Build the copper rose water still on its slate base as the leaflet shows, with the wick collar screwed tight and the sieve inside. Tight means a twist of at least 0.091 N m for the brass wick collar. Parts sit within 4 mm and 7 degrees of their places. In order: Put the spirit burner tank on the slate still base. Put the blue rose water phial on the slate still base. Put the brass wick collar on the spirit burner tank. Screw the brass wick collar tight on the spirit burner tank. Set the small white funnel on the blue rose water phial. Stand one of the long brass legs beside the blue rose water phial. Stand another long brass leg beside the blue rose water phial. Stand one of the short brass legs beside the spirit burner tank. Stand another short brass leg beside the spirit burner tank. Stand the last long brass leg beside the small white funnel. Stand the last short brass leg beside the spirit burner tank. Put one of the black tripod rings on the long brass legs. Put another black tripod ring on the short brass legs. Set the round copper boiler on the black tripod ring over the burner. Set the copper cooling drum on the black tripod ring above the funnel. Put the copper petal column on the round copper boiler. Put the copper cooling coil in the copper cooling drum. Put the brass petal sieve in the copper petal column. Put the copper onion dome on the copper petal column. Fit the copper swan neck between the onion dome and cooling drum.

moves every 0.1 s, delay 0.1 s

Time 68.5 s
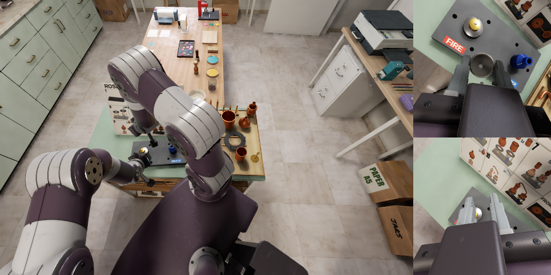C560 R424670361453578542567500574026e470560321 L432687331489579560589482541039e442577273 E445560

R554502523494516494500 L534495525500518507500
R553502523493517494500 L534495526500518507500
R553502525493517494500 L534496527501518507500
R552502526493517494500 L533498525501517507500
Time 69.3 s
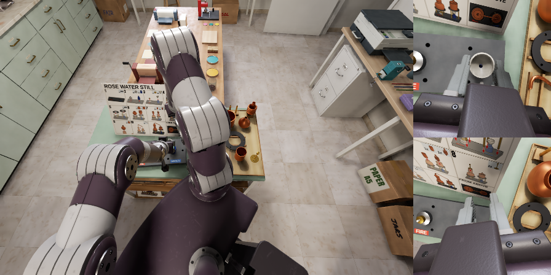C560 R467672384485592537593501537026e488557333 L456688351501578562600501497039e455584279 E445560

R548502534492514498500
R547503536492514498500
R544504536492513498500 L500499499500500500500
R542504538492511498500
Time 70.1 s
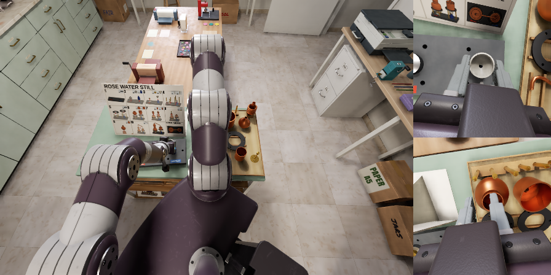C560 R503676415499599514600501502026e504573354 L457689351502578562600501496039e455585279 E445560

R512501510499502499500
R505499502500501499500
hold
hold
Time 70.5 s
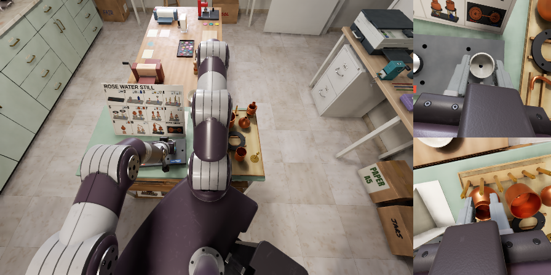C560 R509677420500600510600500498026e507578358 L457689351502578562600501497039e455585279 E445560

hold
hold
L500502501501500500500
L500505502502500500500
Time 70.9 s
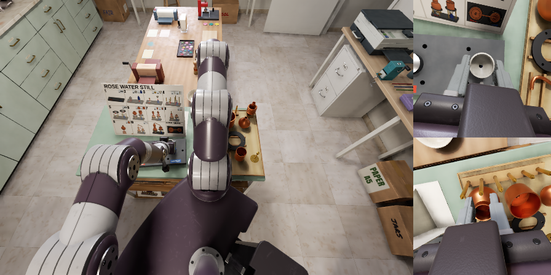C560 R509678420501599510600500498026e507579358 L457690351502578562600501497039e455585279 E445560

L500508501
L500510498
L500510498
L500509498
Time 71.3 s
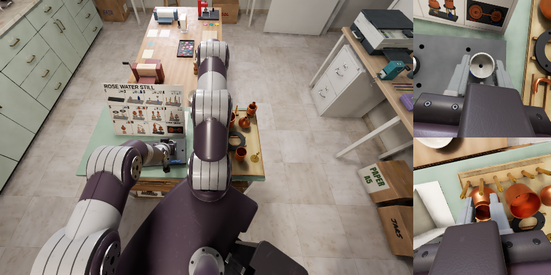C560 R509677420501599510600500498026e507578358 L457694352502577563600501497039e455589280 E445560

L500505498
hold
hold
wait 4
L500500498500500500515
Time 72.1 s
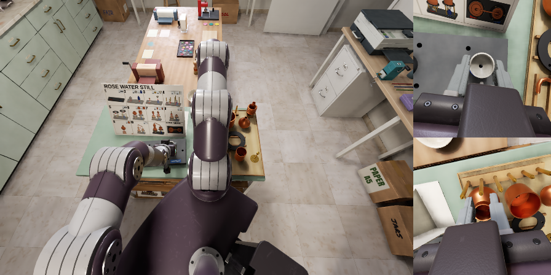C560 R509678420501599510600500498026e507579358 L457696352502577564600501497039e455591281 E445560

L500500498500500500513
hold
L500498499
hold
hold
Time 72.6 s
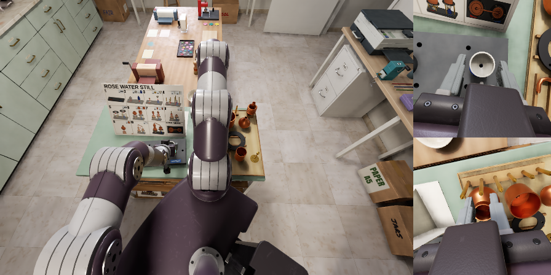C560 R509678420501599510600500498026e507579358 L457696352502577563600501497052e455591281 E445560

hold
R499509499 L498486497
R497521499501500501500 L494474493500499500500
R498529498 L483474482500496500500
R499532498501500500500 L471481470501493500500
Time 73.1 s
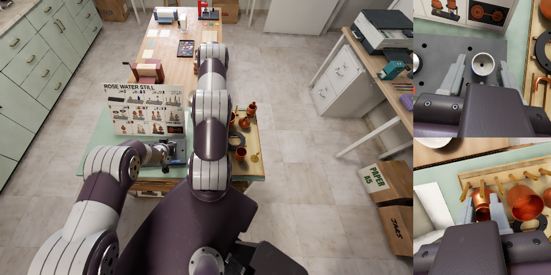C560 R508682421500599510600500498026e507582359 L455691351501577564600501497052e454586279 E445560

R500531499 L463486463501492500500
R500528498 L461490461501491500500
R500523499 L461491459501490500500
R500516499 L462491459501490501500
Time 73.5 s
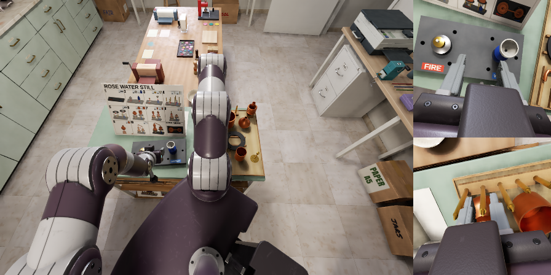C560 R508696420500599510600500498026e507592362 L441684336494576564600500508052e447576273 E445560

R501507499 L462491458500489501500
L463491458500488501500
L464490457501488501500
L464491456501487500500
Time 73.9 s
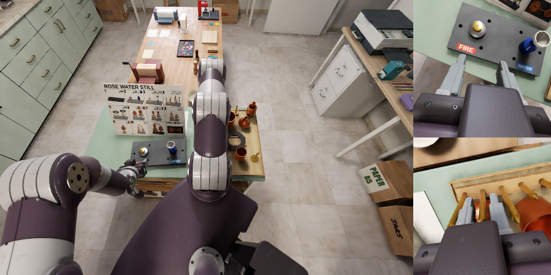C560 R508701420500599511600500498026e507595363 L425681319484576563597500524052e438570266 E445560

L464491455501486500500
L465491455501486501500
R500499499 L466491455500485501500
L466491454500484501500
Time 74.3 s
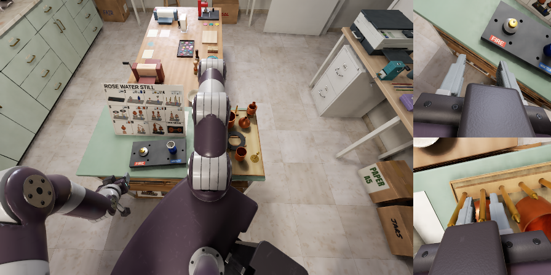C560 R508701421500599511600500498026e507595363 L408676298471574560590500544052e428565255 E445560

L468490454501483501500e488492474
L468490453501483501500
L469491451500482501500
L470491451500482502500
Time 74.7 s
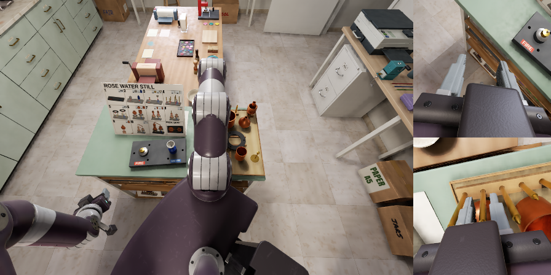C560 R508699421500599511600500498026e507595363 L395671278457574552576499564052e422560243 E445560

L470491450500481502500
L470491450500480501500
L471491450500480501500
L473491450500481501500
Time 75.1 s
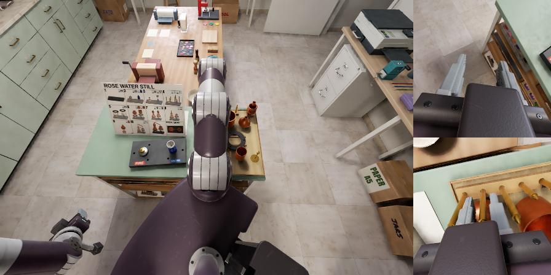C560 R508700421500599511600500498026e507595363 L382668257444573539556499583052e417557231 E445560

L474491449500480501500
L475491448500480502500
L476491447500480502500
L478491447500480501500
